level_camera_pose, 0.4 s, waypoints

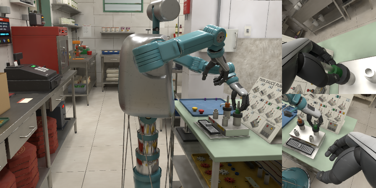R 302 194 1094, -35 83 43, 93 33 14, 40, tips 15 19 125, 21 74 125, 4 74 125. L 518 385 1297, -1 100 -1, -62 0 79, 19, tips 15 -28 125, 24 -61 126, 7 -61 125. Base. Camera 529, 0 23 97, 100 0 0
R576549524465583543593533514040t500500500i500500500m500500500 L629596574499600499438500579019t500500500i500500500m500500500 B500500500

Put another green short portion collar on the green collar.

R576549523465583543593533514040i500499500m500500499 L629596574499600499438500579023t500503500i500498500m500498500
